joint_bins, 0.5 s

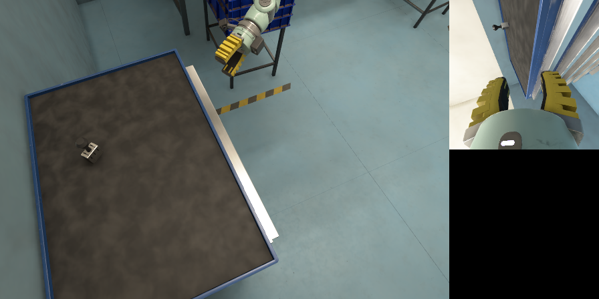R joints -107 -10 -20 27 -111 -21 9, 345 198 275, 82 45 -35, -31 -16 -94, 51. Torso joints 844. Camera 550 691 820, -17 -42 -89, -92 40 -2

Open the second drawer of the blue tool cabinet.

127 128 127 128 128 128 127 146 94
